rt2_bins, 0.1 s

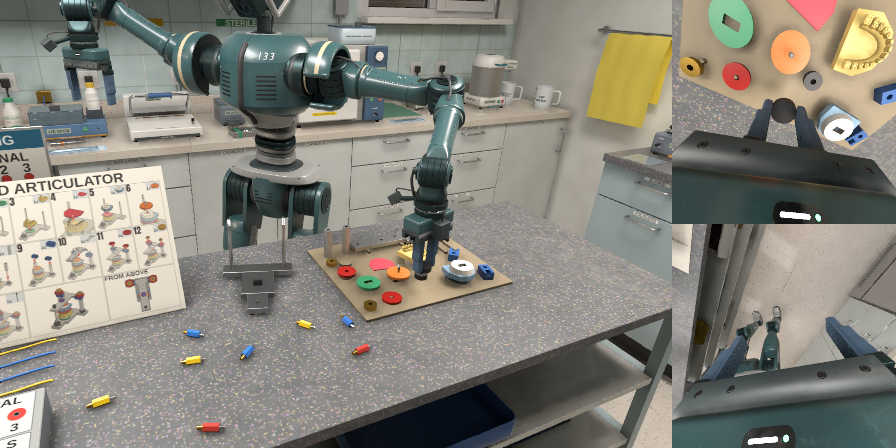R 375 -301 342, 0 0 -100, 0 -100 0, 110. L 358 588 76, -1 1 -100, -90 44 1, 32. Base. Camera 1288 764 600, -83 -35 -43, -40 92 3

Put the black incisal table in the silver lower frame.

0 128 128 128 128 128 128 0 140 112 130 128 128 128 255 128 128 128
